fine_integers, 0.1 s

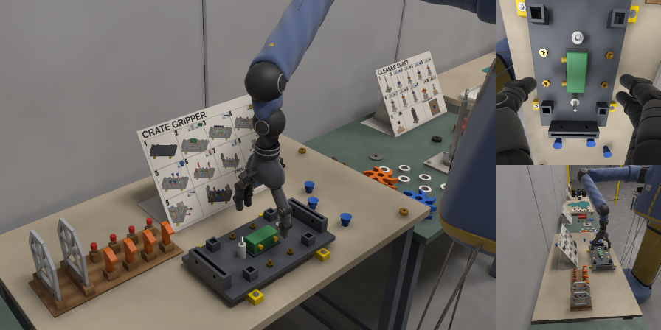R 599 22 129, 3 1 -100, 96 -28 2, 129, tips 0 -77 177, 15 74 178, -15 75 178. Base. Camera 35 977 919, 47 -73 -50, -84 -55 1
59920,2185,12893,25072,18766,389,12922,0,-7748,17683,1517,7386,17815,-1517,7462,17839,0,0,0

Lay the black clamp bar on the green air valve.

60686,-1416,16168,25962,17557,246,11473,0,-7148,17682,1517,6234,17813,-1517,6309,17837,-5,1,1
